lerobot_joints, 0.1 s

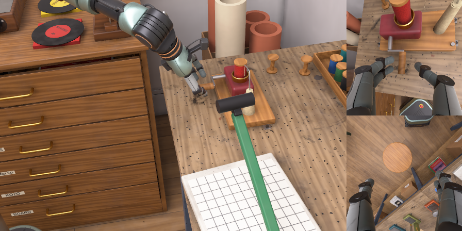R joints 57 0 58 0 -116 -90, 657 -237 1162, 0 0 -100, 0 100 0, 126, tips 0 -75 146, 12 74 147, -12 74 147. L joints -11 40 96 10 -75 142, 415 550 928, 20 46 -87, 69 -69 -20, 43, tips 0 31 146, 12 -29 147, -12 -31 147. Torso joints 887. Camera 951 -201 1624, -49 57 -66, 80 60 -7
{"right_j1.pos": 57.3, "right_j2.pos": 0.0, "right_j3.pos": 58.3, "right_j4.pos": 0.0, "right_j5.pos": -115.6, "right_j6.pos": -90.0, "right_grip.pos": 100, "right_thumb_x.pos": 0.0, "right_thumb_y.pos": -74.9, "right_thumb_z.pos": 145.6, "right_index_x.pos": 11.5, "right_index_y.pos": 73.6, "right_index_z.pos": 146.7, "right_middle_x.pos": -11.5, "right_middle_y.pos": 73.6, "right_middle_z.pos": 146.7, "left_j1.pos": -10.8, "left_j2.pos": 39.9, "left_j3.pos": 96.0, "left_j4.pos": 10.0, "left_j5.pos": -74.6, "left_j6.pos": 141.8, "left_grip.pos": 34, "left_thumb_x.pos": 0.0, "left_thumb_y.pos": 30.7, "left_thumb_z.pos": 146.0, "left_index_x.pos": 11.5, "left_index_y.pos": -28.9, "left_index_z.pos": 147.1, "left_middle_x.pos": -11.5, "left_middle_y.pos": -30.6, "left_middle_z.pos": 147.1, "t1.pos": 887.1}

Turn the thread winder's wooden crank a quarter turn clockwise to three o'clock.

{"right_j1.pos": 57.3, "right_j2.pos": 0.0, "right_j3.pos": 58.4, "right_j4.pos": 0.0, "right_j5.pos": -115.7, "right_j6.pos": -90.0, "right_grip.pos": 100, "right_thumb_x.pos": 0.0, "right_thumb_y.pos": -74.9, "right_thumb_z.pos": 145.6, "right_index_x.pos": 11.5, "right_index_y.pos": 73.6, "right_index_z.pos": 146.8, "right_middle_x.pos": -11.5, "right_middle_y.pos": 73.6, "right_middle_z.pos": 146.8, "left_j1.pos": -12.6, "left_j2.pos": 42.1, "left_j3.pos": 101.0, "left_j4.pos": 11.4, "left_j5.pos": -77.9, "left_j6.pos": 144.0, "left_grip.pos": 48, "left_thumb_x.pos": 0.0, "left_thumb_y.pos": 38.6, "left_thumb_z.pos": 145.8, "left_index_x.pos": 11.5, "left_index_y.pos": -37.4, "left_index_z.pos": 146.8, "left_middle_x.pos": -11.5, "left_middle_y.pos": -38.3, "left_middle_z.pos": 146.2, "t1.pos": 887.2}
